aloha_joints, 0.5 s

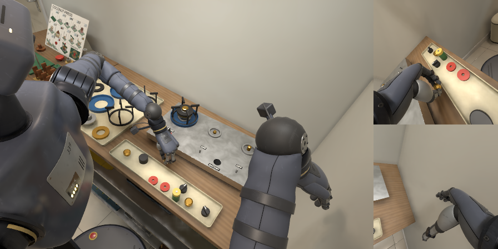R joints 85 18 -57 90 50 -103 55, 608 -59 432, 0 0 -100, 100 0 0, 96, tips 15 -12 123, 21 106 124, 4 106 125, -13 107 122, -28 104 102. L joints -28 72 -7 125 68 -36 -22, 334 285 77, 0 0 -100, -64 77 0, 9, tips 15 -35 124, 24 -58 125, 6 -60 125, -10 -41 57, -22 -41 52. Torso joints 822. Base. Camera 323 -285 871, 10 70 -71, 99 -6 9
[-0.497, 1.252, -0.120, 2.177, 1.189, -0.632, -0.384, 0.09, 0.015, -0.035, 0.124, 0.024, -0.058, 0.125, 0.006, -0.060, 0.125, -0.010, -0.041, 0.057, -0.022, -0.041, 0.052, 1.488, 0.321, -0.991, 1.570, 0.864, -1.806, 0.955, 1.00, 0.015, -0.012, 0.123, 0.021, 0.106, 0.124, 0.004, 0.106, 0.125, -0.013, 0.107, 0.122, -0.028, 0.104, 0.102, 0.822, 0.000, 0.000, 0.000]

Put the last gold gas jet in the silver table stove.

[-0.424, 1.002, 0.052, 2.218, 0.733, -0.947, 0.295, 0.00, 0.016, -0.049, 0.120, 0.022, -0.051, 0.123, 0.005, -0.054, 0.122, -0.010, -0.042, 0.056, -0.021, -0.041, 0.052, 1.487, 0.321, -0.992, 1.569, 0.864, -1.805, 0.954, 1.00, 0.015, -0.012, 0.123, 0.021, 0.106, 0.124, 0.004, 0.106, 0.125, -0.013, 0.107, 0.122, -0.028, 0.104, 0.102, 0.822, 0.000, 0.000, 0.000]
